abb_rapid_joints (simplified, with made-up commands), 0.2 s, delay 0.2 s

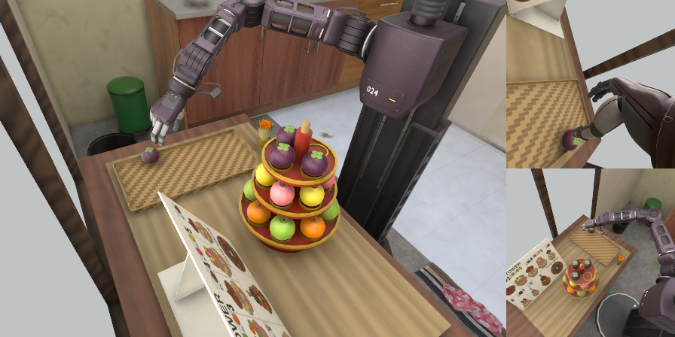R joints 107 53 -122 84 77 -38 13, 613 -306 160, 11 -26 -96, 92 39 0, 58, tips 12 4 105, 20 75 105, 6 75 105, -9 33 55, -18 33 50. Torso joints 648. Base. Camera 903 325 659, -51 -53 -67, -75 66 6
MoveAbsJ [107.3,53.1,-122.2,84.4,77.2,-38.5,13.1], v10, fine, tool0;
g_MoveTo 58.1;
Set_thumb [12.4,4.0,104.7];
Set_index [20.4,74.6,105.1];
Set_middle [5.6,74.8,105.4];
Set_ring [-8.5,33.2,55.0];
Set_little [-18.1,33.0,50.2];
Set_torso [647.8];
Set_base [0.0,0.0,0.0];

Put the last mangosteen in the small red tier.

MoveAbsJ [96.9,51.3,-122.5,70.5,72.6,-31.2,14.9], v300, fine, tool0;
g_MoveTo 57.9;
Set_thumb [12.4,4.5,104.8];
Set_index [20.3,74.7,105.1];
Set_ring [-8.6,33.3,54.4];
Set_little [-17.9,33.0,50.3];
